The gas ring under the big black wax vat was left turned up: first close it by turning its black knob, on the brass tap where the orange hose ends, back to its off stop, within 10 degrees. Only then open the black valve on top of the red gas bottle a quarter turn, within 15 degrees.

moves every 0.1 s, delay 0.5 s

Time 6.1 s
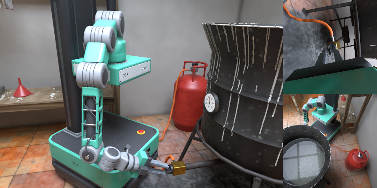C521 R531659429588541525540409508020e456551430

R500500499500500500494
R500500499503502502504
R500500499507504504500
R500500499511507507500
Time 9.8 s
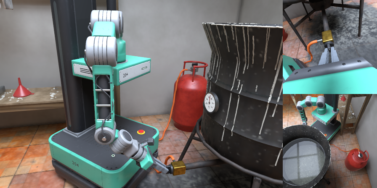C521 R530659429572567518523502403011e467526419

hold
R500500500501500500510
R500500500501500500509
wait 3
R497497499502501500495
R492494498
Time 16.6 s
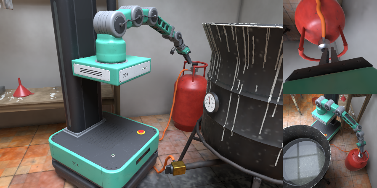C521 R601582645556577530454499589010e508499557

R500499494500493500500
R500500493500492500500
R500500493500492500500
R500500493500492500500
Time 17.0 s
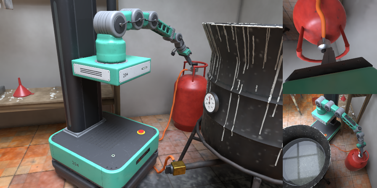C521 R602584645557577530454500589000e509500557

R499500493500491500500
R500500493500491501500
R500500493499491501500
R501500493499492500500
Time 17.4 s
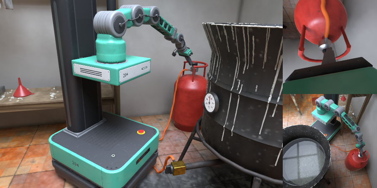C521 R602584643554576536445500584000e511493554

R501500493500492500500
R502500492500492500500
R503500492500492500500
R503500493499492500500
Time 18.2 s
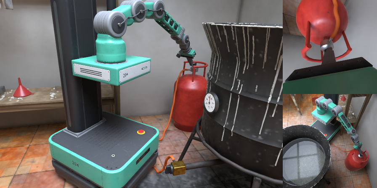C521 R602584639543576548426500567000e517487546

R506500497500494500500
R506500498
R506500499
hold
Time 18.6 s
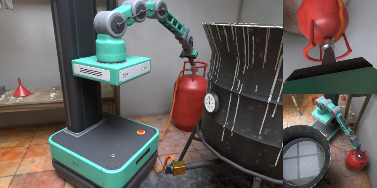C521 R604584637537577553418500557000e520488543

R503500500
hold
hold
R500496496
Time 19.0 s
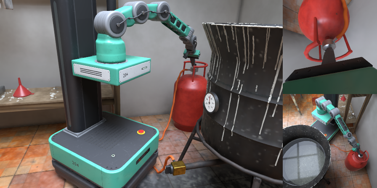C521 R605584636532576556414499551000e523491542

R497490492500500500540
R495481486500500500540
R490477484500500500540
R488470481500500500540
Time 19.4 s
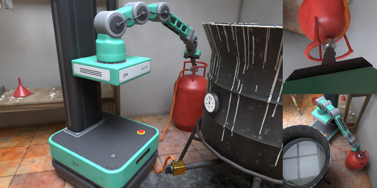C521 R606584636532577556414499551000e523491542

R487465478499500500540
R487461478499500500540
R488461480499500501540
R490464484500500501532
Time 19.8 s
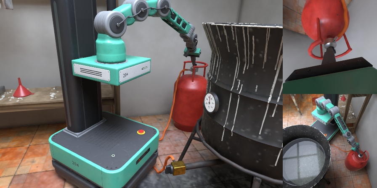C521 R604577632533576556414500551007e521481539

R492469486
R494478490
R496485493
R498493497
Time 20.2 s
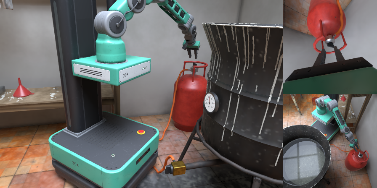C521 R598562623533576556414500551043e515464532

hold
hold
hold
hold
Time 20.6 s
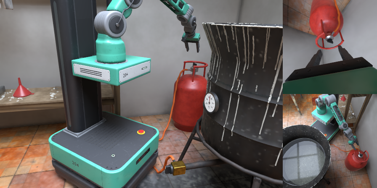C521 R596552619533576556414500551066e511456528

hold
hold
hold
hold
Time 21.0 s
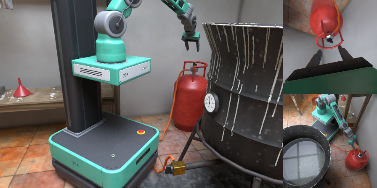C521 R596551618533576556414500551066e511456528

hold
hold
hold
hold
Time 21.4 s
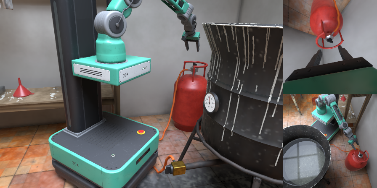C521 R596551618533576556414499551066e511456528

hold
hold
hold
hold
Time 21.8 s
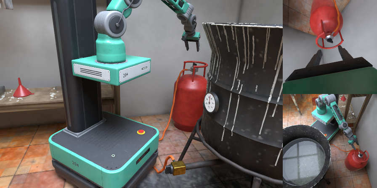C521 R596551618533576556414499551066e511456528

done
